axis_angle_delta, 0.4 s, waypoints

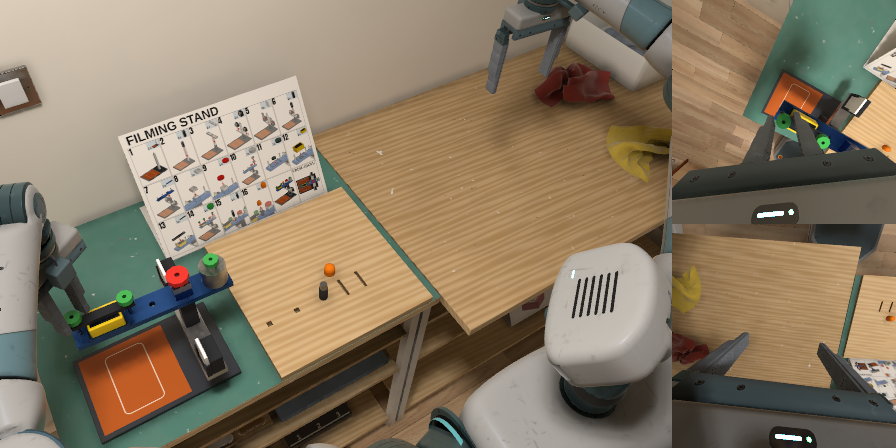R 682 -398 348, 0 0 -100, 0 100 0, 128. L 558 568 262, 0 0 -100, 66 -75 0, 35. Camera -92 431 1123, 57 -30 -76, -44 -90 2

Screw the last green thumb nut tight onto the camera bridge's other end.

right position: 0.0 0.0 0.0; rotation: -0.22 -0.13 0.97 0.1
left position: 0.0 0.1 0.0; rotation: 0.00 0.00 1.00 58.5
